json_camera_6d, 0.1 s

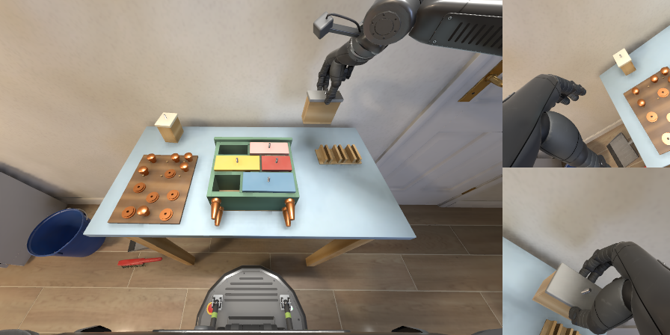R 209 -208 471, 0 60 80, 2 -80 60, 41, tips 15 18 124, 24 74 125, 7 74 125, -10 42 56, -22 42 51. L -418 -96 200, 0 60 80, 0 80 -60, 96, tips 15 12 123, 21 -106 124, 4 -106 125, -13 -107 122, -28 -104 102. Base. Head 0 46. Camera 469, 0 -60 -80
{"right": {"position": [0.209, -0.208, 0.471], "rotation": [-1.000, -0.014, 0.012, 0.019, -0.799, 0.601], "gripper": 0.041, "thumb": [0.015, 0.018, 0.124], "index": [0.024, 0.074, 0.125], "middle": [0.007, 0.074, 0.125], "ring": [-0.010, 0.042, 0.056], "little": [-0.022, 0.042, 0.051]}, "left": {"position": [-0.418, -0.096, 0.200], "rotation": [1.000, 0.000, -0.002, -0.001, 0.797, -0.604], "gripper": 0.096, "thumb": [0.015, 0.012, 0.123], "index": [0.021, -0.106, 0.124], "middle": [0.004, -0.106, 0.125], "ring": [-0.013, -0.107, 0.122], "little": [-0.028, -0.104, 0.102]}, "base": [0.000, 0.000, 0.000], "head": [0.001, 0.800]}

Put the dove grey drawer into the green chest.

{"right": {"position": [0.156, -0.197, 0.454], "rotation": [-1.000, -0.015, 0.010, 0.018, -0.797, 0.604], "gripper": 0.026, "thumb": [0.017, 0.039, 0.119], "index": [0.023, 0.063, 0.123], "middle": [0.006, 0.064, 0.122], "ring": [-0.011, 0.043, 0.056], "little": [-0.022, 0.042, 0.051]}, "left": {"position": [-0.418, -0.095, 0.200], "rotation": [1.000, -0.001, -0.003, -0.001, 0.797, -0.604], "gripper": 0.096, "thumb": [0.015, 0.012, 0.123], "index": [0.021, -0.106, 0.124], "middle": [0.004, -0.106, 0.125], "ring": [-0.013, -0.107, 0.122], "little": [-0.028, -0.104, 0.102]}, "base": [0.000, 0.000, 0.000], "head": [0.001, 0.800]}
